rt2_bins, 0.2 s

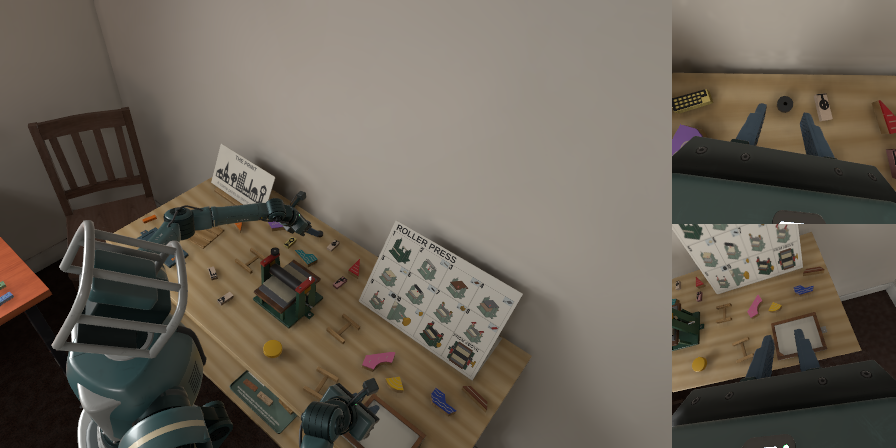R 452 -274 271, 65 25 -72, 36 -93 -1, 30. L 655 473 54, 66 9 -74, 14 -99 1, 48. Base. Camera 125 -671 1298, 35 63 -69, 90 -44 5

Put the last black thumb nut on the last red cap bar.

0 128 128 128 128 128 128 187 134 127 122 128 128 133 143 128 128 128
